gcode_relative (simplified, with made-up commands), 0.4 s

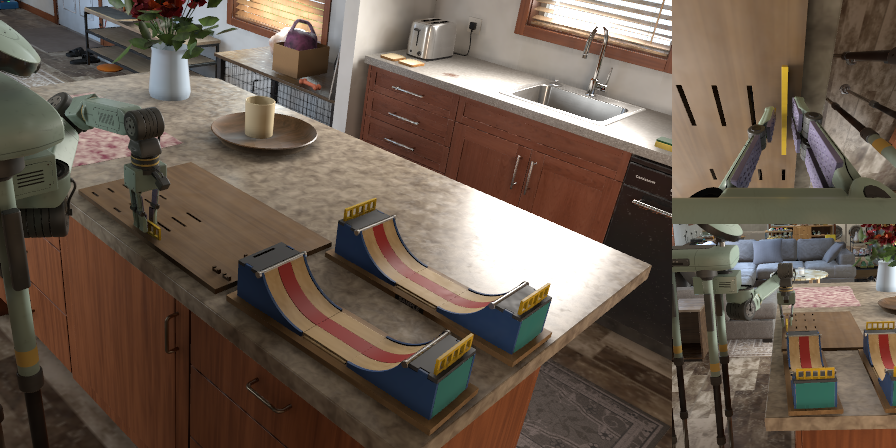R 448 -69 43, 0 0 -100, -100 0 0, 21. Base. Camera -341 -1360 837, 67 58 -46, 69 -71 10

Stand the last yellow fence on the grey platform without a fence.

G91 G1 X0.0 Y0.0 Z0.0 A0.0 B0.0 C0.0 S0.0
